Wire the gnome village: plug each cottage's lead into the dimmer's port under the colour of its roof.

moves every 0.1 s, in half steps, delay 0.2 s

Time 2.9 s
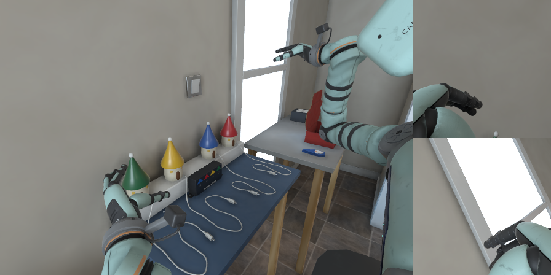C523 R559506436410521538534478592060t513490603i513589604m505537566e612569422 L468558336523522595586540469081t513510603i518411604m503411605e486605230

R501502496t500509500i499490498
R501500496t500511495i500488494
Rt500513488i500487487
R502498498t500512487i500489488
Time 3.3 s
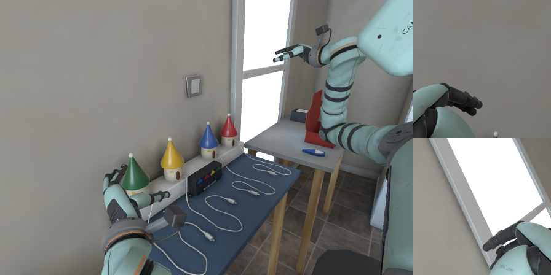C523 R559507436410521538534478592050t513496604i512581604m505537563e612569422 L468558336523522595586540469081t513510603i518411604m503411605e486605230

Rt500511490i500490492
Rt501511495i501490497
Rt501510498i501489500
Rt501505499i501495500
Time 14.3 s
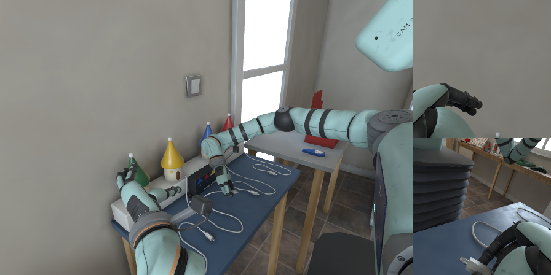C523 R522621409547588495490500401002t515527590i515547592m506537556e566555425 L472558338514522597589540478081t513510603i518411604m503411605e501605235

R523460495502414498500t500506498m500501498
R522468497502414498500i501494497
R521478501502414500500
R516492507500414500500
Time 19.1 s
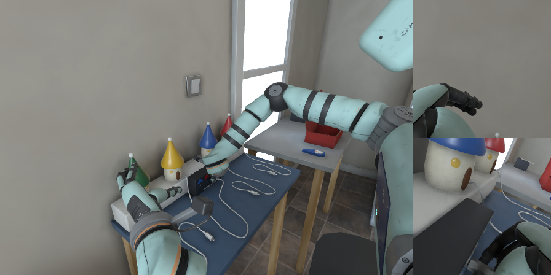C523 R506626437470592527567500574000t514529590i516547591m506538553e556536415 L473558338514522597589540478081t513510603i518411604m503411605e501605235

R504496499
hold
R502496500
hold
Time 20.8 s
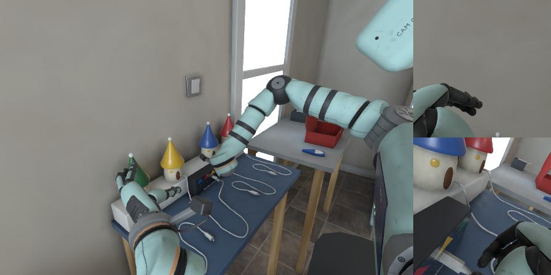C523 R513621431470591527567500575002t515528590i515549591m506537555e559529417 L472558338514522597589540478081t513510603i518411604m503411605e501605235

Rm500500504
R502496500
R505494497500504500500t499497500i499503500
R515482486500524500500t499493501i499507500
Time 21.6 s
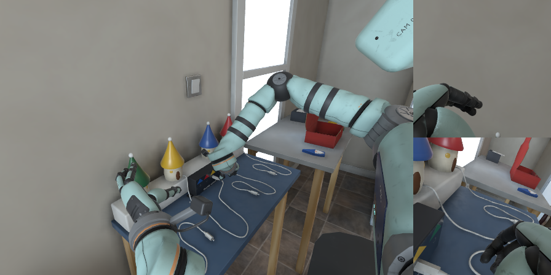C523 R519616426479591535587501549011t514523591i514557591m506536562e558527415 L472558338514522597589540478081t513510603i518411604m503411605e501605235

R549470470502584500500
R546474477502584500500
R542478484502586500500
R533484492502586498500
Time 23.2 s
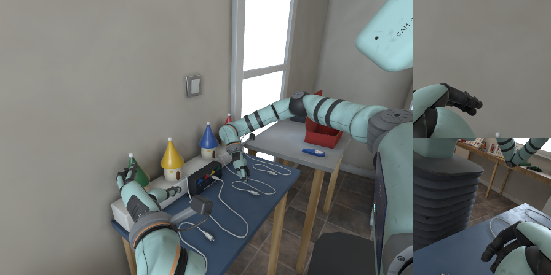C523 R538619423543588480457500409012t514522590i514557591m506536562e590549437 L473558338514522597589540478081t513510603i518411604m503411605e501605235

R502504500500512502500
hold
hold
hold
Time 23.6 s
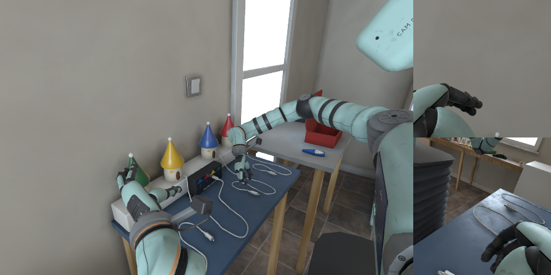C523 R539622424539588473444500417012t514522590i514557591m506536562e594551439 L473558338514522597589540478081t513510603i518411604m503411605e501605235

hold
hold
R502496498
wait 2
R510516491
R519534485
R521540483
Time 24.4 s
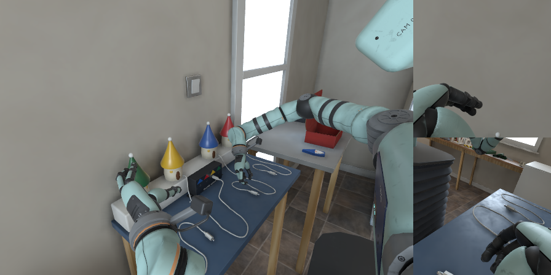C523 R539623423539588473444500417012t514522590i514557591m506536562e595551439 L473558338514522597589540478081t513510603i518411604m503411605e501605235

R519540485500498500500
R516532488
R512522489
R506510492
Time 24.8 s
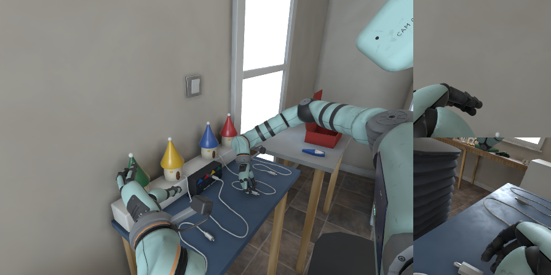C523 R543632420540588473445500417012t514522590i514557591m506536562e596555439 L473558338514522597589540478081t513510603i518411604m503411605e501605235

hold
Rm499500501
hold
hold
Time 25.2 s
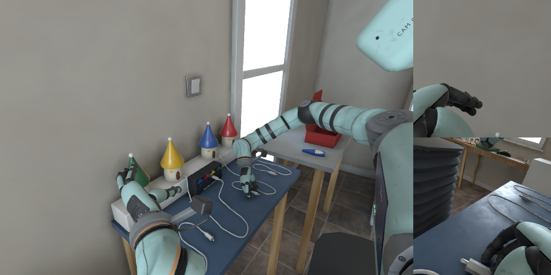C523 R544634419540588474445500417012t514522590i514557591m506536562e596556439 L473558338514522597589540478081t513510603i518411604m503411605e501605235

hold
Ri500500501m500501501
hold
Rt500505500i500496500
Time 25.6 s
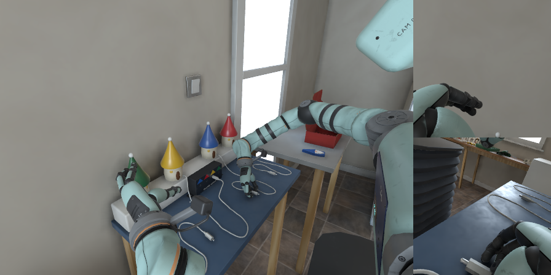C523 R544634419540588474445500417012t515522590i514557591m505536562e596556439 L473558338514522597589540478081t513510603i518411604m503411605e501605235

Ri500495500
hold
Ri501495500
Ri501495500
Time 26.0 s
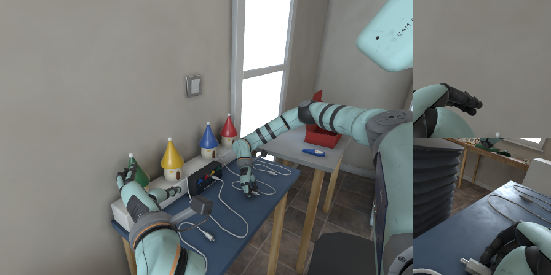C523 R544634419540588474445500417007t515525590i515553592m505537563e596556439 L473558338514522597589540478081t513510603i518411604m503411605e501605235

Rt500502500i501495500
Rt499503500i500495500
Ri500495500m500499500
Rt499500500i500499500
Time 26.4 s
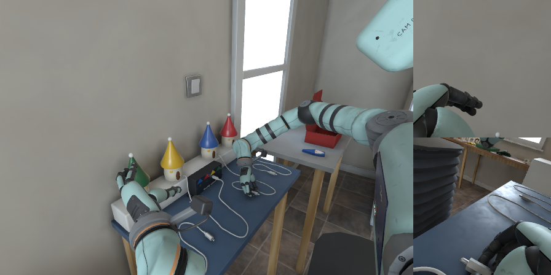C523 R544634419540588474445500417003t515526590i516548592m505537563e596556439 L473558338514522597589540478081t513510603i518411604m503411605e501605235

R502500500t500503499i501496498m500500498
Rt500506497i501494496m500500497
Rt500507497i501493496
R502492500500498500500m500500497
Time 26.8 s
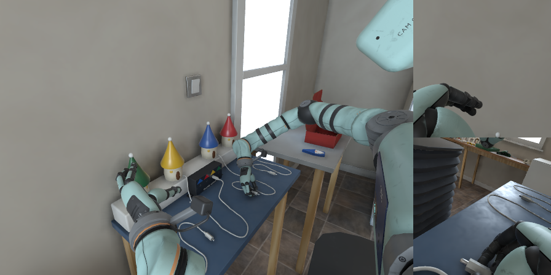C523 R544634419540588474445500417002t515527590i516547592m505537561e596556439 L473558338514522597589540478081t513510603i518411604m503411605e501605235

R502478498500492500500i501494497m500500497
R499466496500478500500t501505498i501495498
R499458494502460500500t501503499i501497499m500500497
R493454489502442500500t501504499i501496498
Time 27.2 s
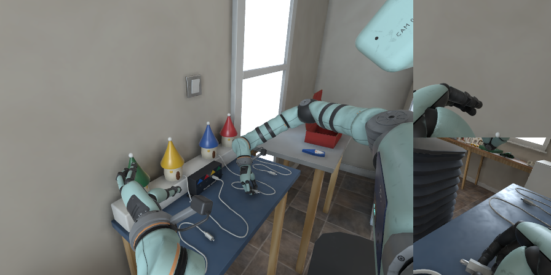C523 R544631420541588476449500414001t514528590i516546591m505537558e596555439 L473558338514522597589540478081t513510603i518411604m503411605e501605235

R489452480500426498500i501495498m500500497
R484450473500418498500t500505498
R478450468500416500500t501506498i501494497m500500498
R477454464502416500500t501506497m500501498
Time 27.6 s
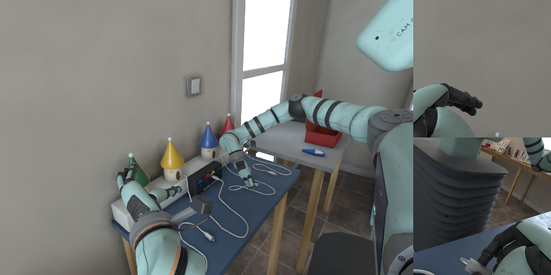C523 R542620417547588501503500400002t515527590i516546592m505537555e581548434 L472558338514522597589540478081t513510603i518411604m503411605e501605235

R477458460502416498500
R477468462500416498500
R477478464500416500500
R475490471500418500500
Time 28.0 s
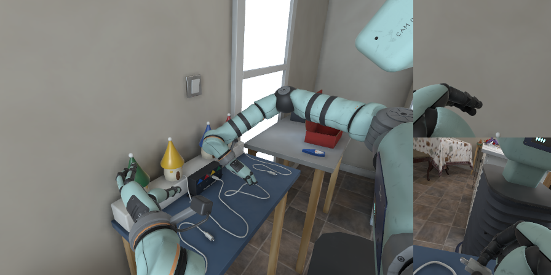C523 R536612410537588530562500422002t515527590i516546592m505538553e565539424 L472558338514522597589540478081t513510603i518411604m503411605e501605235

R466502477502418500500
R454514486502418500500t500505498i500495497
R441520495500418500500
R435526504500418502500t501506498i501494497
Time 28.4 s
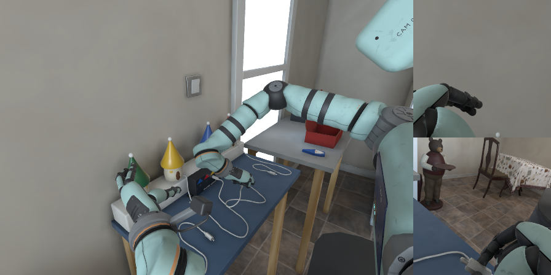C523 R528612405516588545594500467002t515527590i516546592m505538553e555534414 L472558338514522597589540478081t513510603i518411604m503411605e501605235

R431530514500416502500
R435530523500416502500
R445526531498420502500
R458522532498428502500
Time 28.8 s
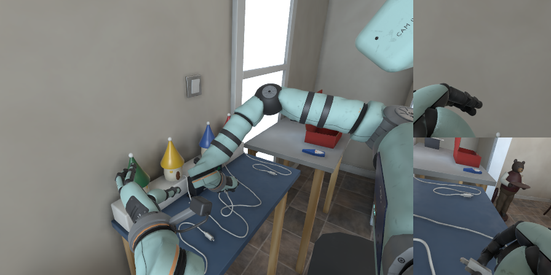C523 R512619407486588546596499530002t515527590i516546592m505538553e546534401 L472558338514522597589540478081t513510603i518411604m503411605e501605235

R468518532500438502500
R481512523500456502500
R492504512498480502500
Rt500505498i500495497
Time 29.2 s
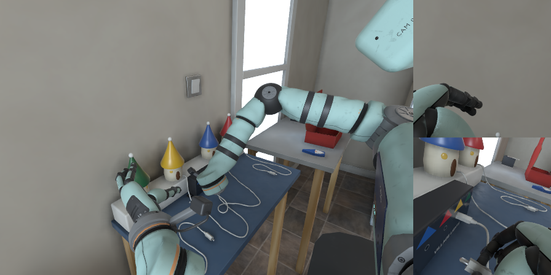C523 R502624413466588533569499573002t515527590i517546592m505538553e546534402 L472558338514522597589540478081t513510603i518411604m503411605e501605235

Rt500503499i499497498
Rt500502499m500500501
Rm500500502
Rm500500503
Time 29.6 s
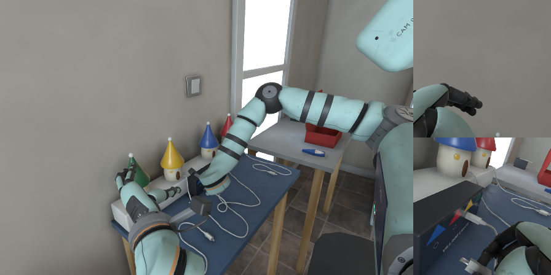C523 R502625414464588531565500576002t515527590i515547592m505538553e547534403 L472558338514522597589540478081t513510603i518411604m503411605e501605235

R503498503
hold
hold
hold
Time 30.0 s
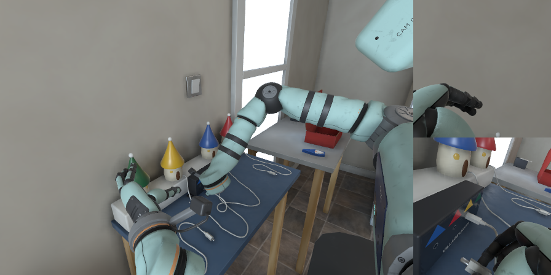C523 R502625414464588531565500576003t515527590i515547592m505537555e547534403 L472558338514522597589540478081t513510603i518411604m503411605e501605235

R496498509497502495500
R486498518491502490500
R481498523487502487500t501504499
R481496523484504485500
R486496518489502488500i501496498
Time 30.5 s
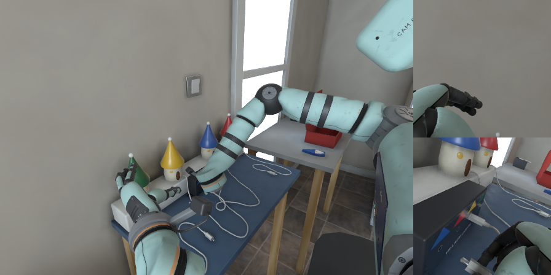C523 R499625417469591527566500575003t515527590i515547592m505537556e547536404 L472558338514522597589540478081t513510603i518411604m503411605e501605235

R491496512t500505498m500500499
R494496508t500504498
R495498505t500503499i500497499
R499498504
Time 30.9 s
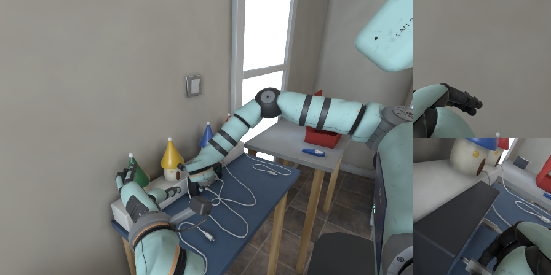C523 R496625420476595522567500574002t515527590i516547592m505537555e547538403 L472558338514522597589540478081t513510603i518411604m503411605e501605235

Rm500500501
Rt501504498i501496497
Ri501495497m501500500
Rt502507497i502493496m500500499
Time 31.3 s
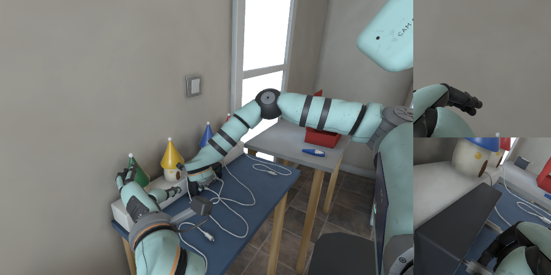C523 R495625421476595522567500574002t514527590i515547592m505537555e547538403 L473558338514522597589540478081t513510603i518411604m503411605e501605235

Rt502514493i503487492
R500496502t504521487i505481485
R497498503t504523485i505479482
R493498504i505479483m500500499
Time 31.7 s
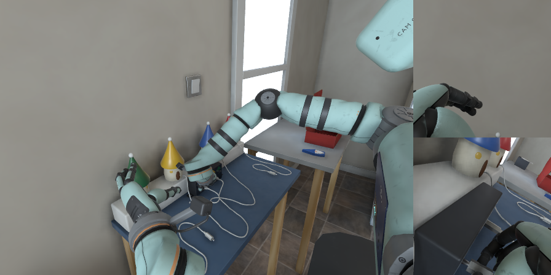C523 R495625421476595522567500574001t514528590i516546591m505537554e547538403 L472558338514522597589540478081t513510603i518411604m503411605e501605235

R491498506
R489498507
R488496509m500500499
R488496509
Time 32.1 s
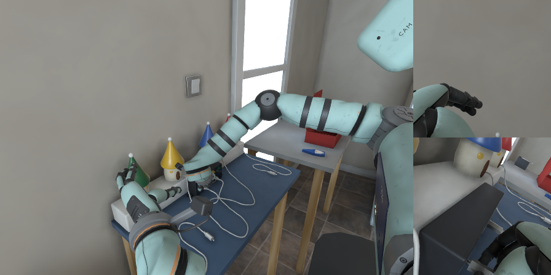C523 R494625421476595522567500574000t514529590i516546591m505537554e546540402 L473558338514522597589540478081t513510603i518411604m503411605e501605235

hold
R495496503
R500496502
R504496499
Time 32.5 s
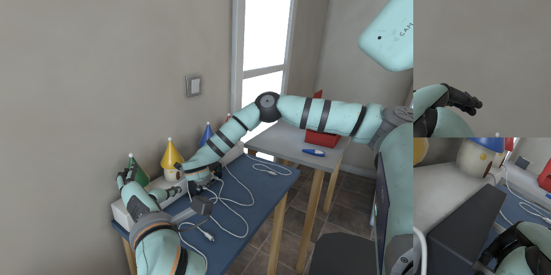C523 R493626422476595522567500574000t513530590i516546591m505537553e546540402 L473558338514522597589540478081t513510603i518411604m503411605e501605235

hold
hold
hold
R504496499t502512494i502488493
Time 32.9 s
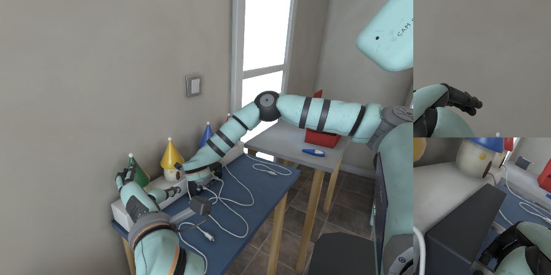C523 R494626422476595522567500574000t514529590i516546591m505537553e546540402 L472558338514522597589540478081t513510603i518411604m503411605e501605235

R508496498t500501500i500499500
R509496496t500499500i500501500
R511496493t499499499
R516496490t499499499i499501499
R520494487i500500499
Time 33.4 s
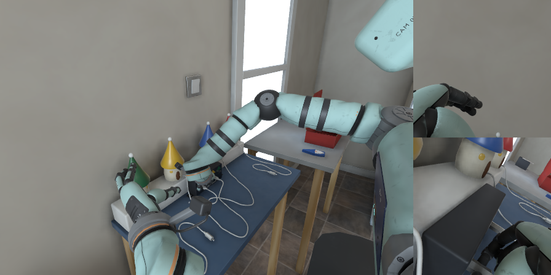C523 R494625421476595522567500574003t515527591i516548592m505537553e546539403 L472558338514522597589540478081t513510603i518411604m503411605e501605235

R521488485
R521482485
R519480485t500502500i500501500m500499503
R517478486m500500505
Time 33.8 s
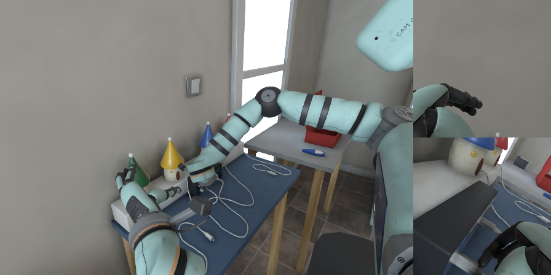C523 R498624418476594522567500574004t514526590i515548591m505537553e547536404 L472558338514522597589540478081t513510603i518411604m503411605e501605235

R512484491m500500506
Rm500500505
Rm500500505
Rm500499503
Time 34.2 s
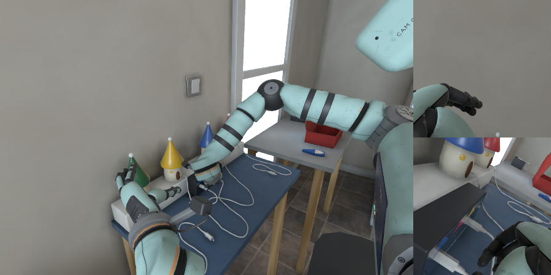C523 R501621416476594522567500574002t514528590i515549591m505537558e549532404 L472558338514522597589540478081t513510603i518411604m503411605e501605235

R504496499500504500500t500497500i499504500m500500502
R516484488500524500500t500493500i499508500m500500501
R525472476500548502500t500493501
R527468465502564502500
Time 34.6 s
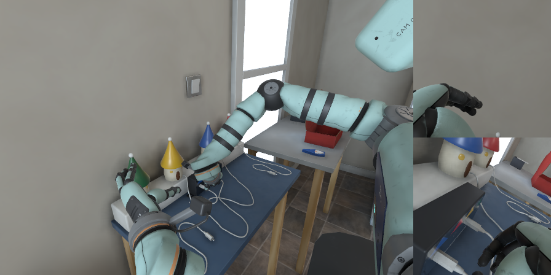C523 R501621416476595522568500573002t514528590i515550591m505536562e548532404 L472558338514522597589540478081t513510603i518411604m503411605e501605235

R527470457504574499500
R523472448504580499500
R517474441504582499500
R510476436504582499500
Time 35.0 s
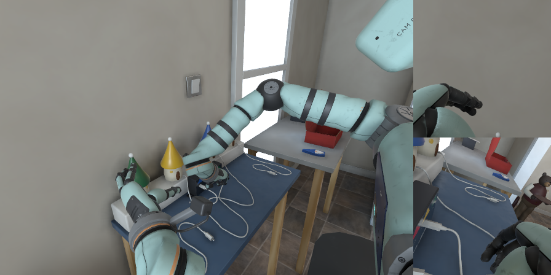C523 R507614407490594534596500529013t514521591i514557591m505536562e545532399 L472558338514522597589540478081t513510603i518411604m503411605e501605235

R504478436504582499500
R497482441504582499500
R490488449504582499500
R487492460504584499500
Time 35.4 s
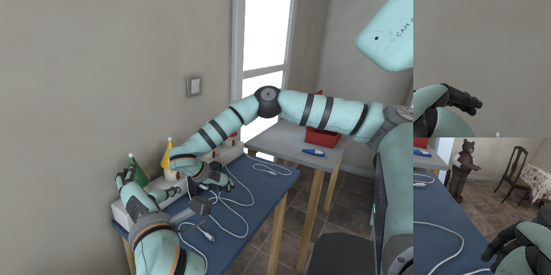C523 R509609393513592536595499468013t514521591i514557591m505536562e543537395 L472558338514522597589540478081t513510603i518411604m503411605e501605235

R483496471502582498500
R481502478499582496500
R479508480499582496500
R481512480499584496500
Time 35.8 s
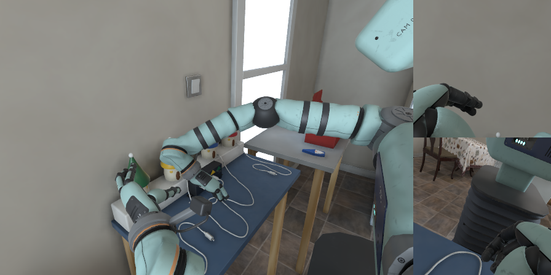C523 R506608385532591526564500423013t514521591i514557591m505536562e542543396 L472558338514522597589540478081t513510603i518411604m503411605e501605235

R481516482499584496500
R482522484500582498500
R482526484500582498500
R482528486499582496500
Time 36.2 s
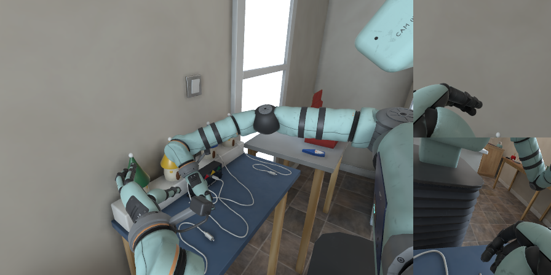C523 R501612379545590499499499400013t514521591i514557591m505536562e549552408 L472558338514522597589540478081t513510603i518411604m503411605e501605235

R483530487499578496500
R485530489500570498500
R488526492498560500500
R493514495498536500500
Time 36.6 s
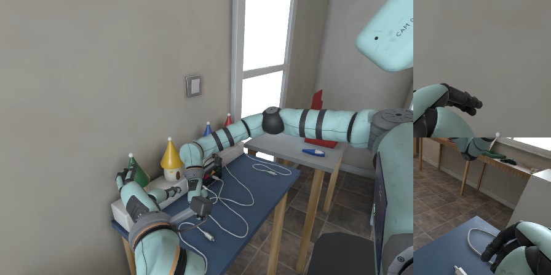C523 R496619375540588474444501417013t514521591i514557591m505536562e559557419 L472558338514522597589540478081t513510603i518411604m503411605e501605235

hold
R502500500
hold
hold
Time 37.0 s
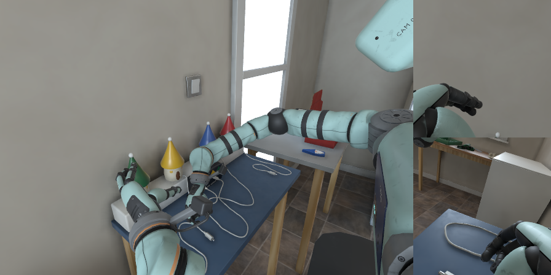C523 R494622374533588465427501431013t514521591i514557591m505536562e562558421 L472558338514522597589540478081t513510603i518411604m503411605e501605235

hold
R509516494
R515536486500502502500
R518540481
